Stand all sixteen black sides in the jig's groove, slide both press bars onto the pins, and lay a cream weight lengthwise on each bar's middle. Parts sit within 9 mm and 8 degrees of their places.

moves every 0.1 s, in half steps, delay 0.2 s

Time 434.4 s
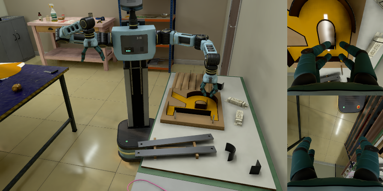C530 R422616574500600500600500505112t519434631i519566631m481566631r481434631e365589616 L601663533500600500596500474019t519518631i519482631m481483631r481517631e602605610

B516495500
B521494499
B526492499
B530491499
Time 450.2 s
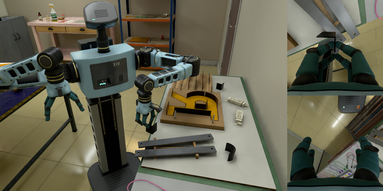C530 R425616424500600501589500546112t519434631i519566631m481566631r481434631e356589440 L505658456500600500439500420000t519506631i519493631m481495630r481506630e564604505

B480520559
B477523567
B476523569
B476522568
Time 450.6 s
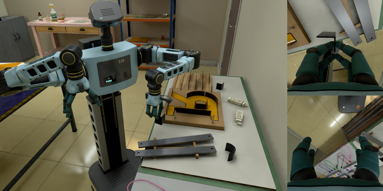C530 R447615435500600500580500560112t519434631i519566631m481566631r481434631e376588438 L520658479500600500453500411000t519506631i519493631m481495630r481506630e570604537

B478520563
B482518554
B487514541
B492509526
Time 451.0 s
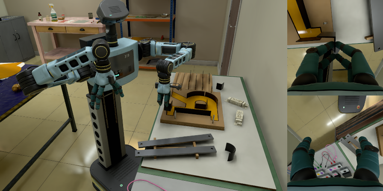C530 R468615449500600500567500574112t519434631i519566631m481566631r481434631e398589438 L532658506500600500471500404000t519506631i519493631m481495630r481506630e570604572

hold
hold
hold
hold
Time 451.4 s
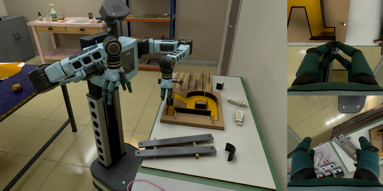C530 R473616453500600500563500577112t519434631i519566631m481566631r481434631e403588439 L534658513500600500475500403000t519506631i519493631m481495630r481506630e569604581

hold
hold
hold
hold
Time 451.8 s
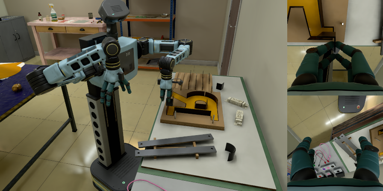C530 R473616453500600500563500577112t519434631i519566631m481566631r481434631e403589439 L534658513500600500475500403000t519506631i519493631m481495630r481506630e569604580

hold
L498506504
L500516506
L500530506
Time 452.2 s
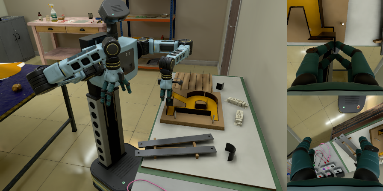C530 R473616453500600500563500577112t519434631i519566631m481566631r481434631e403589439 L534658512500600500475500403000t519506631i519493631m481495630r481506630e569604580

L500542504
L500554504
L498562504
L498556504
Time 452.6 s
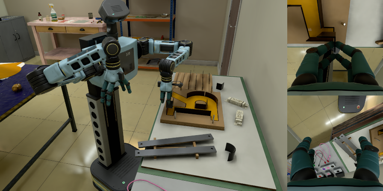C530 R473616453500600500563500577112t519434631i519566631m481566631r481434631e403589439 L534664513500600500475500403000t519506631i519493631m481495630r481506630e569607581

L500546504
L500530502
L500518502
hold
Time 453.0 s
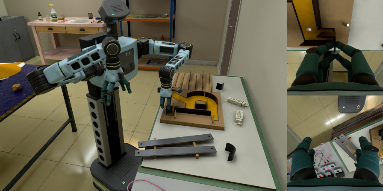C530 R473616453500600500563500577112t519434631i519566631m481566631r481434631e403589439 L534673513500600500475500403000t519506631i519493631m481495630r481506630e569611581

hold
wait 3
L502500504
hold
hold
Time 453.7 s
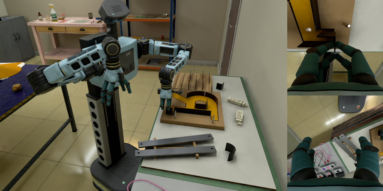C530 R473616453500600500563500577112t519434631i519566631m481566631r481434631e403589439 L534674513500600500475500403000t519506631i519493631m481495630r481506630e569611581

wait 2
L502500504
L506500504500498500500
L508502506
L510502506
